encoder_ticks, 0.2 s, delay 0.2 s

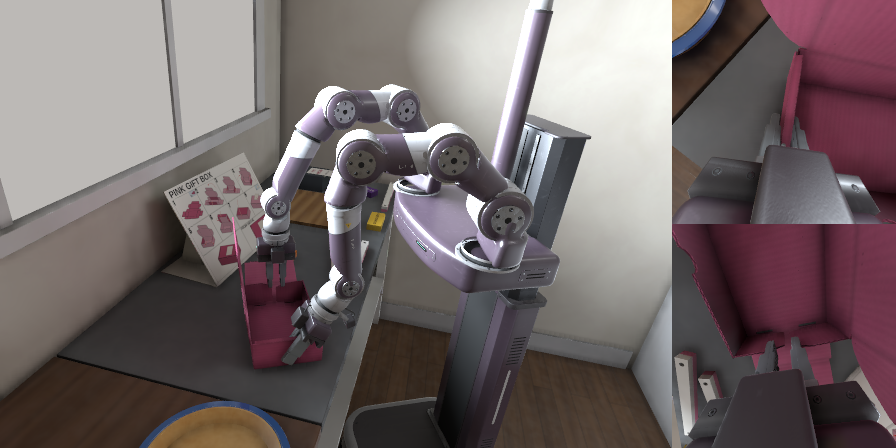R joints -11 39 39 76 4 26 -84, 463 -106 874, -1 3 -100, 100 2 -1, 22. L joints -14 49 36 101 14 -39 1, 460 126 828, 55 3 -83, 2 -100 -2, 14. Torso joints 780. Base. Camera 570 876 1529, -23 -87 -44, -97 23 7
1928,2491,2493,2913,2096,2344,1087,22,1889,2601,2461,3201,2212,1599,2061,14,780,0,0,2048

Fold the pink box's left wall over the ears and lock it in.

1928,2504,2493,2903,2096,2339,1086,22,1876,2625,2491,3184,2224,1498,2068,11,780,0,0,2048
